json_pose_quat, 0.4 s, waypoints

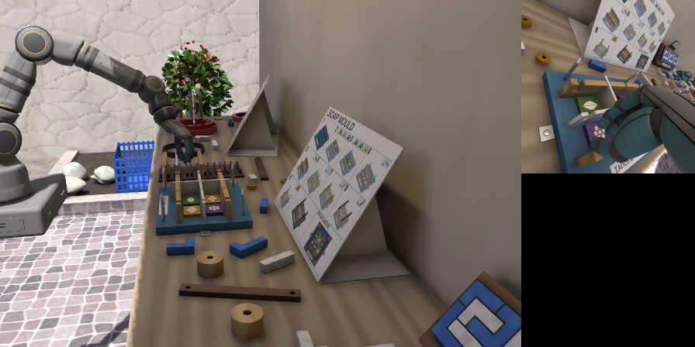R 538 31 108, 5 0 -100, 59 -81 3, 13, tips 13 27 104, 17 52 106, 3 53 105. Base. Camera 531 -1267 490, 16 93 -32, 99 -17 0
{"arm": {"position": [0.538, 0.031, 0.108], "rotation": [0.006, 0.950, 0.311, 0.022], "gripper": 0.013, "thumb": [0.013, 0.027, 0.104], "index": [0.017, 0.052, 0.106], "middle": [0.003, 0.053, 0.105]}, "base": [0.000, 0.000, 0.000]}

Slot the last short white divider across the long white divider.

{"arm": {"position": [0.526, 0.112, 0.108], "rotation": [0.006, 0.846, 0.533, 0.008], "gripper": 0.014, "thumb": [0.013, 0.026, 0.104], "middle": [0.004, 0.053, 0.106]}}
